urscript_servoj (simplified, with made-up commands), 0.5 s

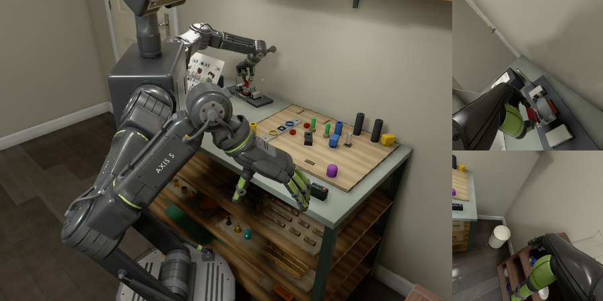R joints -36 76 80 119 90 -98 15, 315 -461 359, 0 0 -100, 100 0 0, 96, tips 15 -12 123, 21 106 124, 4 106 125, -13 107 122, -28 104 102. L joints 74 81 -93 65 59 -86 116, 319 733 99, 0 3 -100, 58 -81 -2, 13, tips 14 -28 124, 15 -66 125, 6 -45 63, -11 -43 56, -22 -42 51. Torso joints 441. Base. Camera 248 -975 801, -2 84 -55, 100 2 -1
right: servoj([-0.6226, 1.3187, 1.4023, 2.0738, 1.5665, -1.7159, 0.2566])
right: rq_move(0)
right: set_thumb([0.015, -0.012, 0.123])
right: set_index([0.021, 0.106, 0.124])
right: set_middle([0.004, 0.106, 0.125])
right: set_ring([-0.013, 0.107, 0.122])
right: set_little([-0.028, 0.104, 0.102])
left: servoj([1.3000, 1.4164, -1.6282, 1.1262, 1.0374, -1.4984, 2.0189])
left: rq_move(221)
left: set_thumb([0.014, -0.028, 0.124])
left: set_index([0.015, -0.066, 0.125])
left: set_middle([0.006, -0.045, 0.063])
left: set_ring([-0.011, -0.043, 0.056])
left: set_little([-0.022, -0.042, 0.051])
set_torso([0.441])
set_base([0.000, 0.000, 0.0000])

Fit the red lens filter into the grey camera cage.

left: servoj([1.2698, 1.3764, -1.6366, 1.0843, 1.0433, -1.5075, 2.0677])
left: rq_move(255)
left: set_thumb([0.018, -0.059, 0.112])
left: set_index([0.021, -0.035, 0.112])
set_base([0.000, 0.000, 0.0003])
